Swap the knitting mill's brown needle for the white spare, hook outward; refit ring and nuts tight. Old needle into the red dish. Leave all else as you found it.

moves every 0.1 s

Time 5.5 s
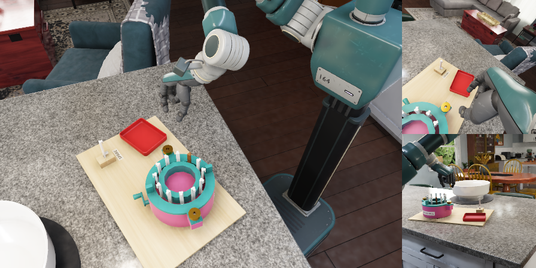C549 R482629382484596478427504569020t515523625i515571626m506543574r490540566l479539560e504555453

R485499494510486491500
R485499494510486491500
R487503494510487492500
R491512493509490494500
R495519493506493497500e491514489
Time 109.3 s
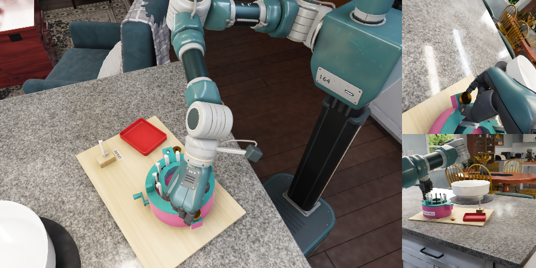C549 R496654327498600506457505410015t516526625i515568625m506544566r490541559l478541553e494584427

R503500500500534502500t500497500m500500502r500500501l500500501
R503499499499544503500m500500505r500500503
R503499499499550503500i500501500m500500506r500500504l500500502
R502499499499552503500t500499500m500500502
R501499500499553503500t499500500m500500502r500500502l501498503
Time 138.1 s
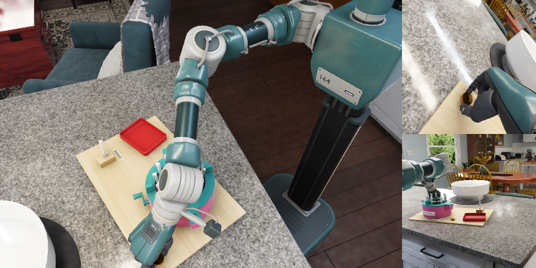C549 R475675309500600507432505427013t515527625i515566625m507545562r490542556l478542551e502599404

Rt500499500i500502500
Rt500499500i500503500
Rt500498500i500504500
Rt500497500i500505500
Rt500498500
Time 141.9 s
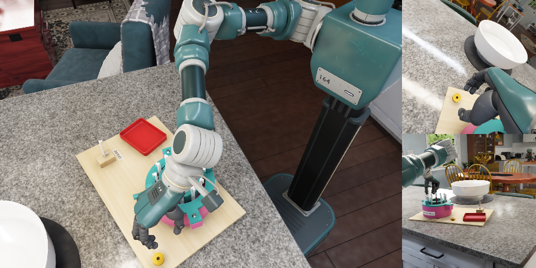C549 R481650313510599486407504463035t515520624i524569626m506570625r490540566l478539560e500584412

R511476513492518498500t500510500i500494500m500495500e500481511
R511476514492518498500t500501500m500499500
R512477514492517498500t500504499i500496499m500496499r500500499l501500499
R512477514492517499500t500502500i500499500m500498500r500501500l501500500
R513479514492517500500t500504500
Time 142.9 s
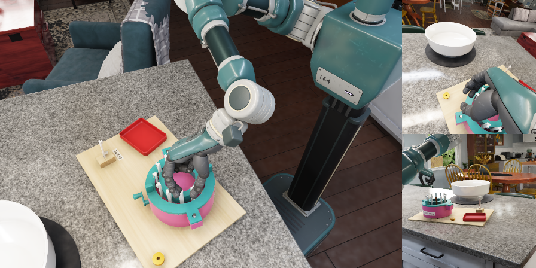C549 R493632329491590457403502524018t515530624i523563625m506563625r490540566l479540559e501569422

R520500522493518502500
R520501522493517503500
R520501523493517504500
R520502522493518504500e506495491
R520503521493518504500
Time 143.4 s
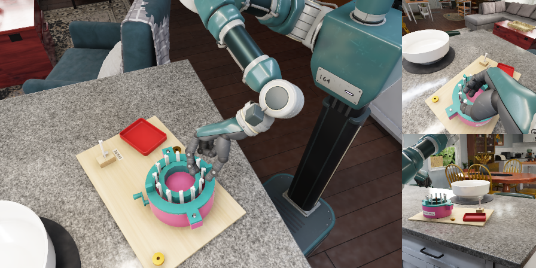C549 R502632340471582451415501553019t515529625i523564625m506563625r490540566l479540560e503566420

R519505521494518505500
R519507521494517505500e510496484
R518510520494517505500e515492480
R518511519495518506500e515496477
R517514518495518506500e516500475
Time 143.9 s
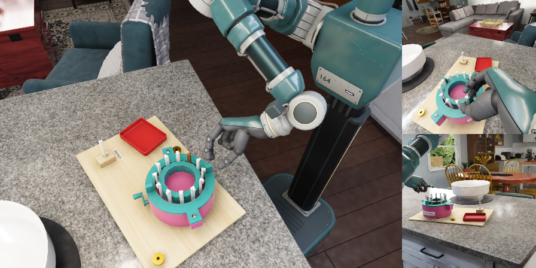C549 R510636351448573456435500576019t515529625i523564625m506563625r490540566l479540560e509564411

R517515518496518507500e519499473
R517515518496518507500e521498473
R517515518496517507500e517505474
R512516515497515507500e509514478
R506516511498513506500e500523484
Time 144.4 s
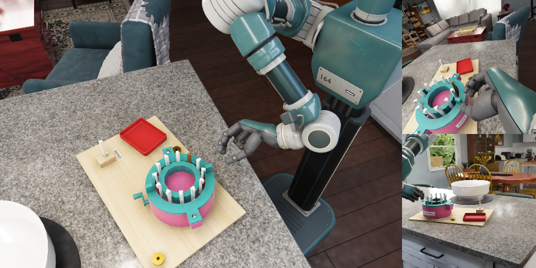C549 R516643360428562469460499592019t515529625i523564625m506563625r490540566l479540560e518566398

R497515504499508503500
R491513499499504501500
R493507498
R498502499500500500500
hold
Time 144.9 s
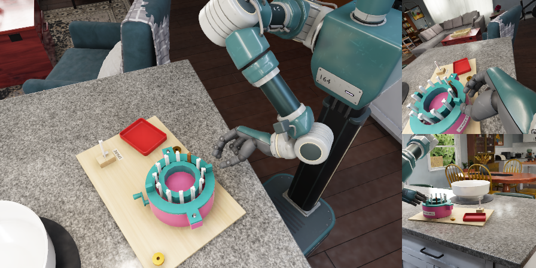C549 R513648360425561472465500594019t515529625i523564625m506563625r490540566l479540560e516572396

hold
R497503498
R492506496
R490509494
R490509494500499500500
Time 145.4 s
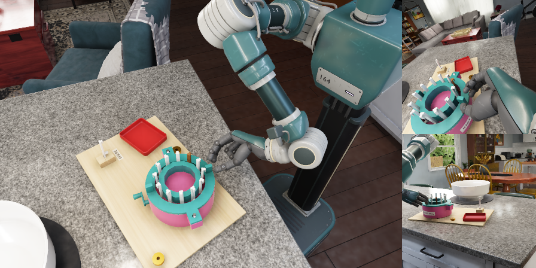C549 R510651358426561472465500594019t515529625i523564625m506563625r490540566l479540560e515573396

R491508496
R493505497
R496503498
hold
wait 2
Rt500507499i500496500m500496500
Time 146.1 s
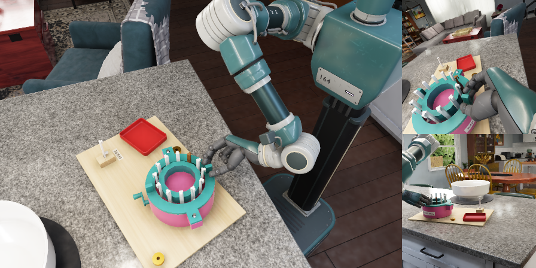C549 R507653357426561472464499593019t515529625i523564625m506563625r490540566l479540560e514575396

R502500500
Rt500506500i500496500m500496500
Rt500503500i500496500m500496500
Rt500504498i500498499m500498499
Rt501514494i499493497m500493497r500500497l500500498
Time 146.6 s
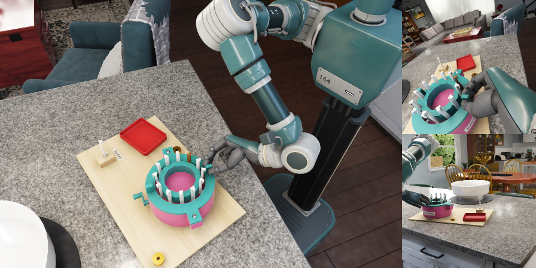C549 R507653357426561472464499593007t515537624i524558625m506558625r490540566l479540560e515575396

Rt503523490i498489496m499490495l501500497
Rt503525489i498488495m499488494r500500497
Ri498488495r500500498l502498496
hold
Rl501499498
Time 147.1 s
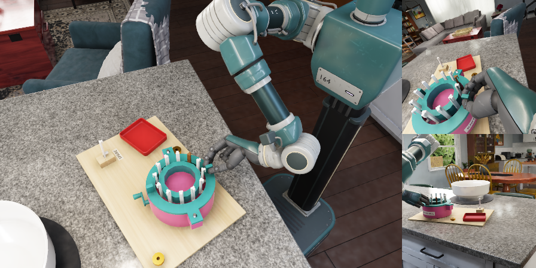C549 R507653357426561472464499593004t515539623i524557624m506557624r490540562l480538555e515575396

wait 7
R501497500
R501494500
R502491501
R502490501
R502488500
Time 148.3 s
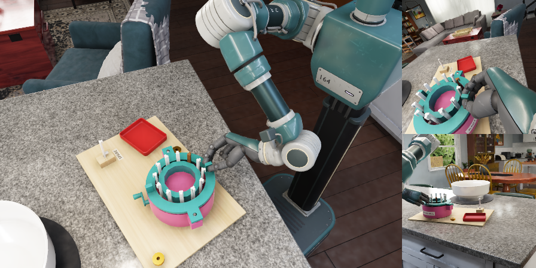C549 R506650357426561472464499593004t515539623i524557624m506557624r490540562l480538555e514573397

R503488500
R503492500
hold
hold
hold
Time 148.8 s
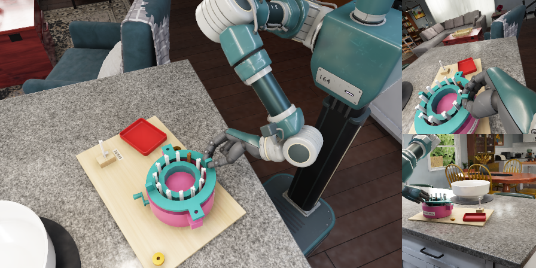C549 R506647357426561472464500593004t515539623i524558625m506558624r490540562l480538555e515571398

R503497499499501506500
R503494499499502510500e504507491
R504493499499502508500e503506493
R503495501e500503498
R502496502500500501500e499500501
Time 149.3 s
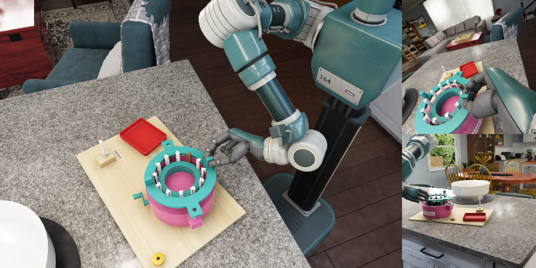C549 R507645357420554473466497594004t515539623i524558625m506557624r490540562l480538555e516573396

R500498503e499499502
R499499502500500501500e499500501
R499499501
R500500499
R500500499
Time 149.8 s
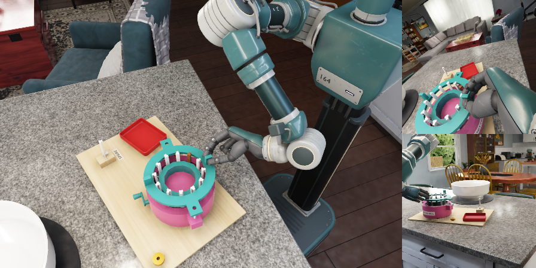C549 R506644358420553473466497594004t515539623i524558625m506557624r490540562l480538555e515572396

R501499498
R501499498
R502499497
R503499498
hold
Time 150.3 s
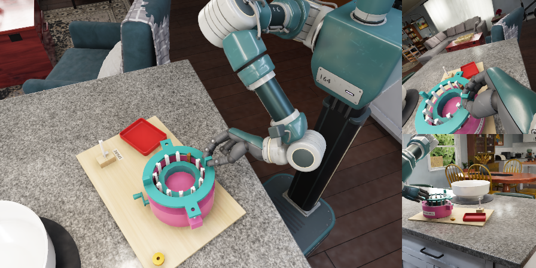C549 R506644356420553473466497594004t515539623i524558625m506557624r490540562l480538555e516573396

R504499500
hold
R503499501
R502499502
R502499503
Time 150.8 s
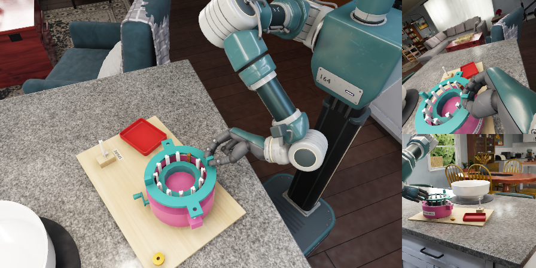C549 R507644357420553473466497594004t515539623i524558625m506557624r490540562l480538555e516573396

R501498501
R500496500
hold
hold
R501500500
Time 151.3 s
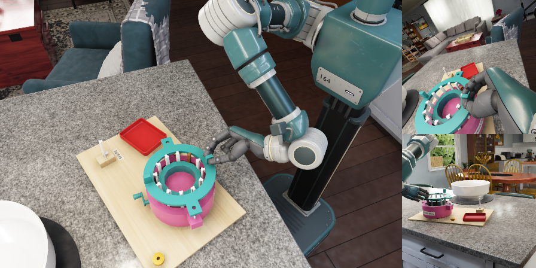C549 R507643357420553473466497594004t515539623i524558625m506557624r490540562l480538555e516572396

hold
hold
hold
R501494500e503493501
R501488500e505487503
R502482501e506483505
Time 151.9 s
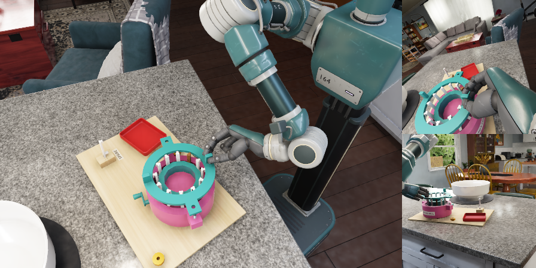C549 R506641357420553473466497594004t515539623i524558625m506557624r490540562l480538555e517569397

R500480503e506480508
R489484514500502500500e498482516
R477490526500503500500
R467496536500504500500
R464498540500505500500
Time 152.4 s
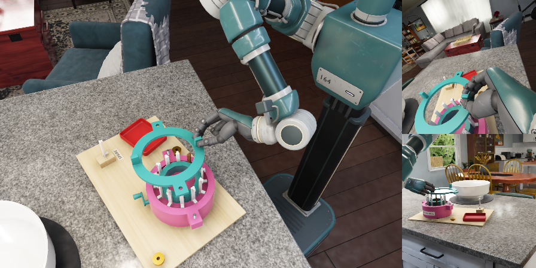C549 R498635366419553476469497595004t515539623i524558625m506557624r490540562l480538555e514561407

R463499542500505500500
R463499542500505501500
R463499542500505501500
R463499541500505501500e487496542
R463499542500505500500e488499544
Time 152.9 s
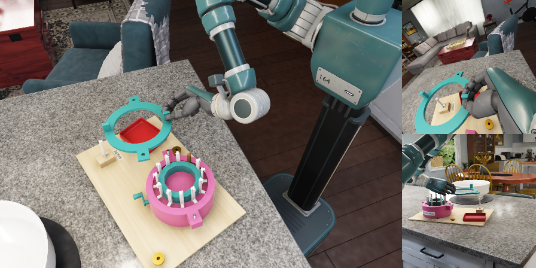C549 R477635388417553483478497597004t515539623i524558625m506557624r490540562l480538555e504559429

R464499541500505500500e487504547
R464502542500505500500
R464506541500505501500
R465513539500505501500e489519540
R466520537500505501500e486532541
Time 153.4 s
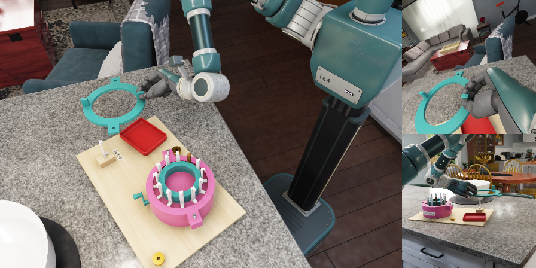C549 R458637410416553490486497599004t515539623i524558625m506557624r490540562l480538555e499564452

R468529535500505500500e486538536
R470533533499505501500e489536528
R473537530499505501500e490538523
R475538528500505501500e492541524
R477536526500504500500e495541523
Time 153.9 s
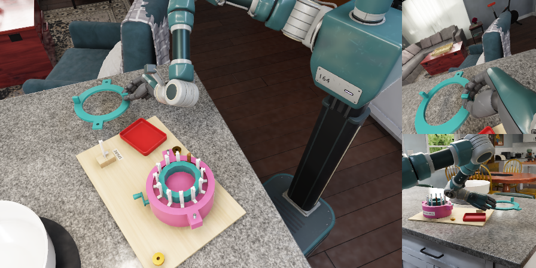C549 R441655428415553497495497600004t515539623i524558625m506557624r490540562l480538555e493583467

R480531523500503500500e497538518
R486524517500503501500e498529511
R492519511e499524506
R497517504e500519505
R499516502e499514500
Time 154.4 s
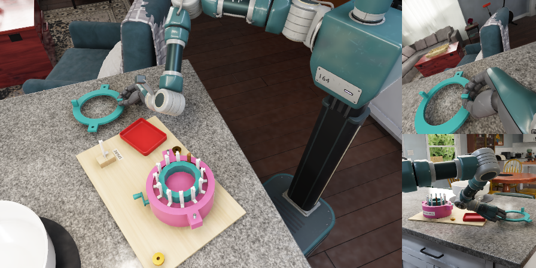C549 R434669436415553501500497600004t515539623i524558625m506557624r490540562l480538555e492598473

R500514500e499510498
R501512500e498508494
R502507500
R502501500
hold
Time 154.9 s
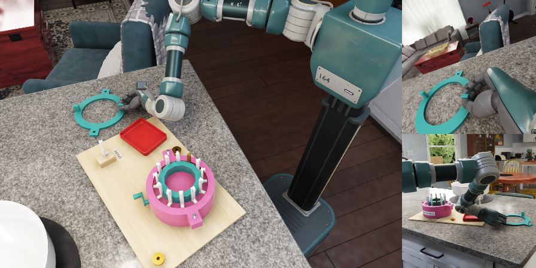C549 R434674436415553501499497600004t515539623i524558625m506557624r490540562l480538555e492601471

hold
Rt502518492i498491496m499491496l499500500
Rt501506498i499497499m500497499l499500500
Rt500499500i500501500m500501500l501500500
Rt500499500i500501500l501500500
Rt500499500i500502500m500502500
Rt500498500i500502500m500503500
Rt500497500i500503500m500504500
Ri500501500
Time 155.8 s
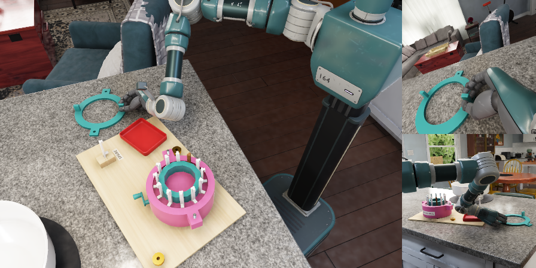C549 R434674436415553501499497600011t515535623i524561625m506560623r490540562l479538555e492601471

R502499500t500499500m500503501
R507496500
R513492499
R521486497500498500500m500499500
R525482494500496499500
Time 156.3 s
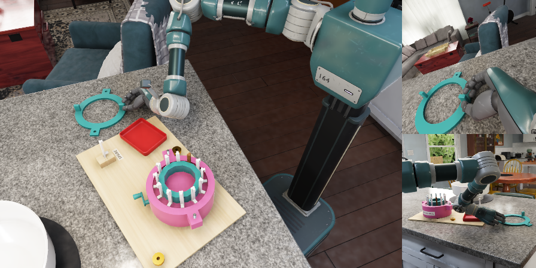C549 R438671436415553500498497600014t515534623i524562625m506563624r490540562l479538555e492600473

R524482489500492499500t500499500m500499500r500500501l500500501
R519485486500489499500t500497501i500501501m500501501r500500502l500501503
R514488486500489499500r500500502
R511491490500491499500i500502500r500500502l500501503
R507494494500495500500t500499500r500500502
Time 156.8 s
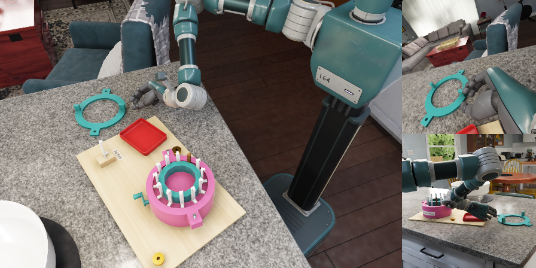C549 R447664429418555486482498598017t515531624i524563626m506563625r490540564l479539558e494596478

R503498498500498500500t500499500m500501500
Rl500500501
hold
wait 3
R502498499
hold
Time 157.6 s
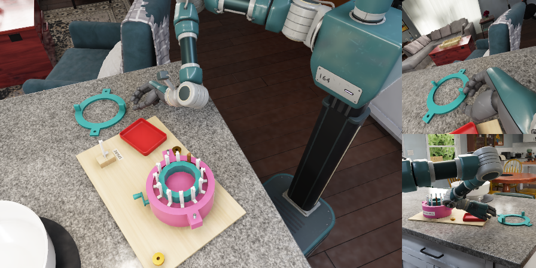C549 R447664429418555485480498598019t515530624i524564625m506564625r490540566l479539559e494596478

hold
hold
Rt500498501i500502501m500499500
Rt500490502i499512503m499493496
Rt500476502i498527502m499482477
Rt500466499i495533499m500481461
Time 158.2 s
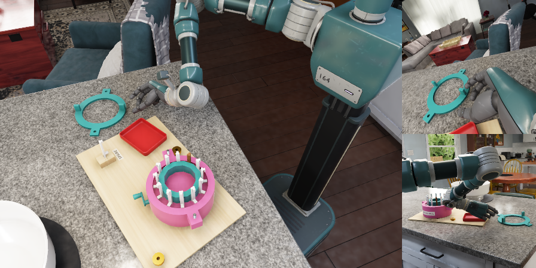C549 R448664429418555485480498598039t515513627i522585628m505548608r490540566l479539559e494596478

Rt500469497i495527496m502490460
Ri494514496m501498479
Rm500499492
Rm500500495
hold
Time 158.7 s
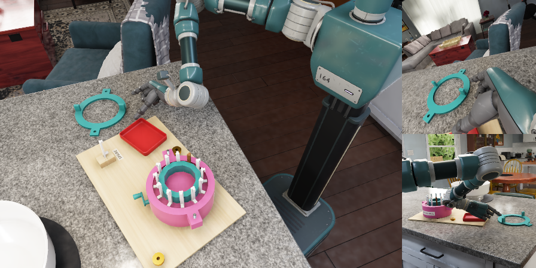C549 R448664429418555485480498598070t515488623i516603625m506543575r490540566l479539559e494596478

hold
Rt500502501i499499500
R504498496500498500500t500510502i499494501
R508495492500496500500t500516501i500489500
R512492485500493500500t500512500i500492499
R516490480500491499500t500506499i500495499
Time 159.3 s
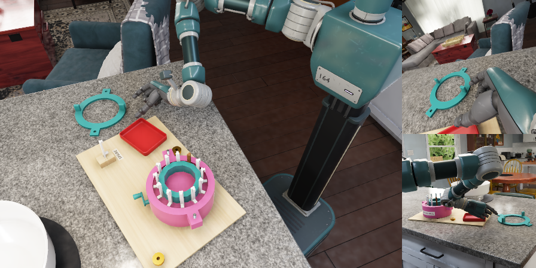C549 R450662425419556481475498597049t515503625i515590626m506543574r490540566l479539559e494595478

R520487474500488499500t500505499i500493500e499490495
R523485470500486499500t500510500i500488500
R525484467500485499500t500511500
R526485466501484498500t500510500i500490500
R526484466501484499500t500509500i500488500
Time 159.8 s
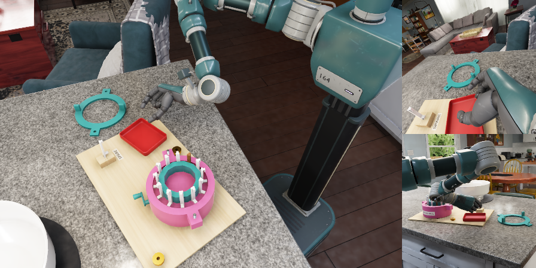C549 R461655409428558462452499588030t515515625i515577626m506543574r490540566l479539559e493591474

R526484466501484499500t500509500i500487500
R526483466500484499500t500509500i500493500
R526483466500484498500t500510500i500494500e501486487
R526484466501484498500t501504499i501493498
R526484465501484499500t501516495i503479493m500500498r500501498l500500498
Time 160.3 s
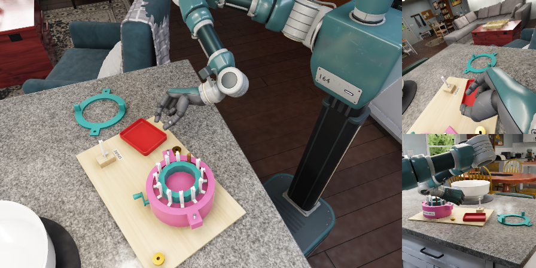C549 R475647391443561444430499571009t515528624i515562625m506543574r490540566l479539559e493584466

R525484465501484499500t500503500i499500500m500501500r500500501l501500500
R525484466501484499500t501510497i501494498m500500499r500500499l500500499
R525484466501484499500t499494502i498510503m500500501r500500501l500500501
R525485467501484499500t500496502i499507502e503485486
R523490472501487500500t499495502e501490486
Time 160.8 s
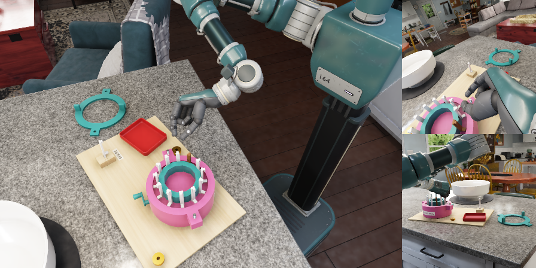C549 R487639372462563432413500549004t515533624i516560625m507543574r490540566l478539559e493578458

R520497478501490500500e500495486
R515506486501494499500
R511509493
R507507498
hold
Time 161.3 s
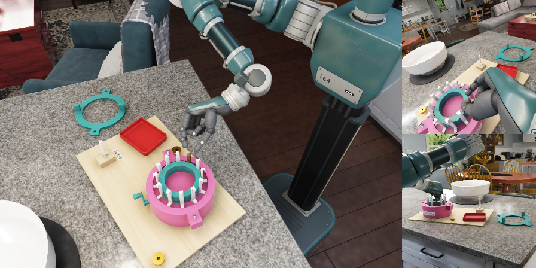C549 R494641366469564429408500540006t515532624i515562625m507543574r490540566l478539559e493578451

hold
hold
R500504499
R498508497
R498511496
R499511496
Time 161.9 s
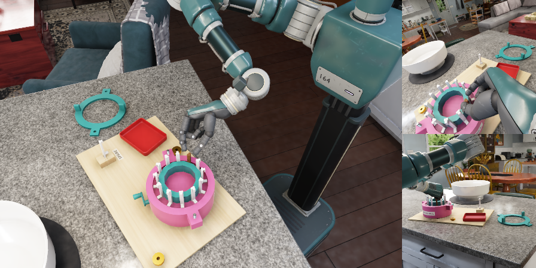C549 R494644365469564429408500540006t515532624i515562625m507543574r490540566l478539559e492580450

R500510497
R501509498
R501505498
hold
hold
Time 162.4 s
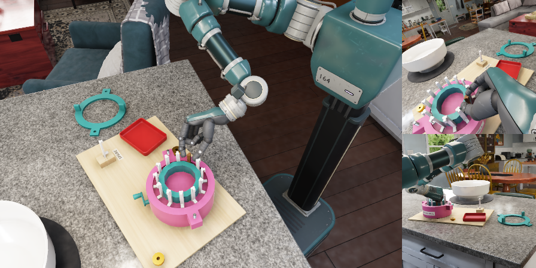C549 R493648364469564429408500540006t515532624i515562625m507543574r490540566l478539559e492582448

hold
hold
Rt500501500i500499500
Rt500505500i500495500
hold
Rt500503500
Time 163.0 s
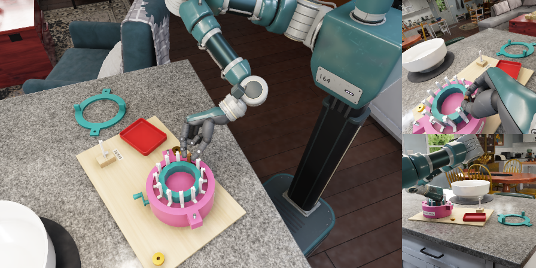C549 R493648364469564429408500540000t515535624i516558626m507543574r490540566l478539559e492582448

Rt501505499i501495499r500500499
Rt501509497i502491497m500500497r500500497l501501498
Rt501511496i502489496
Rm500500497r500500497l501500497
R502498500t501511496i501489496m500500497r500500497l500500498
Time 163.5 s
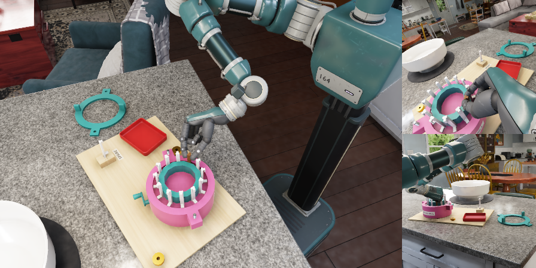C549 R493648364469564429408500540000t515537624i516556625m507544571r490540562l479540557e492582448

R502493500t501511497m500500497r500500497l500500498
R502486500m500500497r500500497l500500498
R502481500
R502478500m500500497r500501497l500501498e504486509
R502473501e506483511
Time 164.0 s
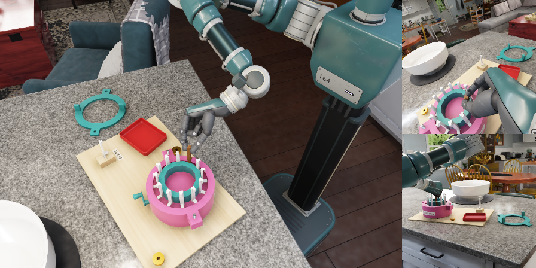C549 R493640364469564429408501540000t515537624i516556625m507544566r490541558l479540553e493578450

R503467503m500500497l500501498
R502461506502498500500r499501498l500501498
R500461508504496499500
R495478509508493497500m500501498r500501499
R491499510512489496500
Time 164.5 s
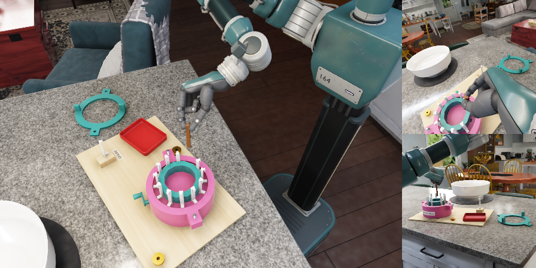C549 R492625368477570433406500533000t515537624i516556625m507545563r490542556l478542551e497569462

R488512509514487496500
R488513509514487496500
R489513509514487497500
R489513510515487498500
R489513510515487499500e504501513
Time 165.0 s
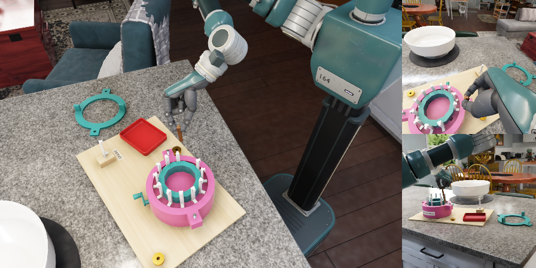C549 R486633374496586450401501510000t515537624i516556625m507545562r490542556l478542551e498573474

R489513509515487500500e503501509
R489513509515486500500e500508508
R489513509515487501500e497513506
R489513509515487502500
R490514509515487502500
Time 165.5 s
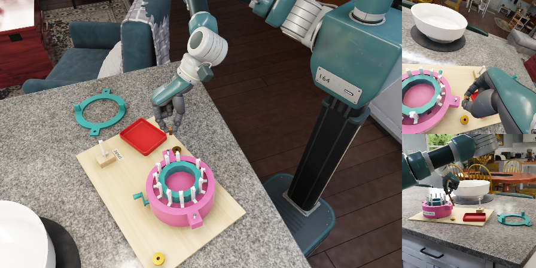C549 R479640379504597475401501487000t515537624i516556625m507545562r490542556l478542551e498576477

R491514509515487503500e497508500
R490514509515487504500e496511500
R490514509515487504500
R490514509514487505500
R491514509514487506500e497508499
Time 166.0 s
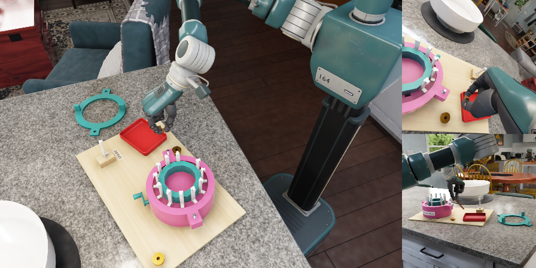C549 R474648385501600501407501464000t515537624i516556625m507545562r490542556l478542551e497578476

R491515510514487507500e496512499
R491515510513487507500
R491514509513487507500e497509500
R492514509512487508500e497512501
R492515510512487509500e498510501
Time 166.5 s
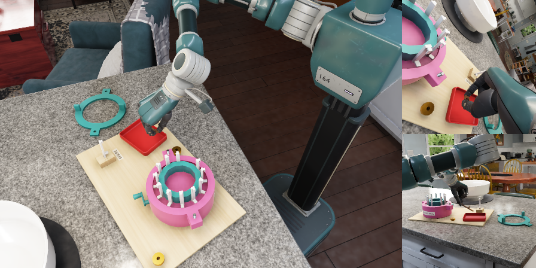C549 R468656391485596523418501443000t515537624i516556625m507545562r490542556l478542551e495584475

R492515510512487510500e499506501
R493515510511487510500e499510502
R493514509510488509500t503511496i502490496r499501500e498516506
R494512509509490508500
R496509507506492507500
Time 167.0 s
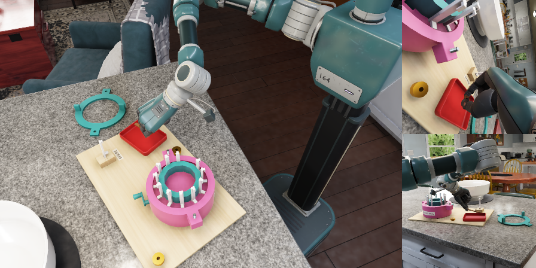C549 R463663397465587535432501427000t516537624i516557625m507545562r490543556l478542551e494589476

R498507504504494505500
R500503502502497503500
hold
R501499500
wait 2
Rt500510497
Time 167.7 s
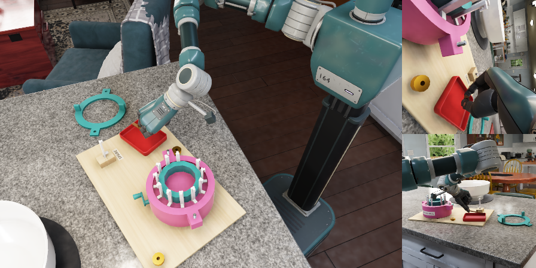C549 R462664398460585535435501424000t516537624i516557625m507545562r490543556l478542551e494590477

R502503500
R501508499501500501500
R501514499502500501500
R501517499502500502500
R501516500
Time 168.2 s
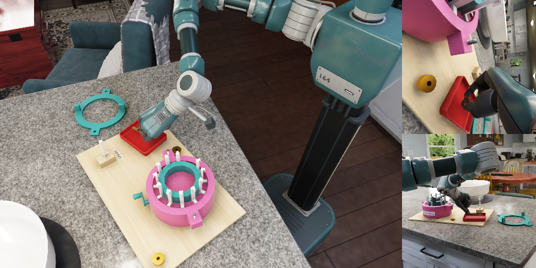C549 R462669398459584537434501424000t515537624i516557625m507545562r490543556l478542551e493592474

R501511500501500501500
R501506500
hold
Rt502511497i501490497
R502500500
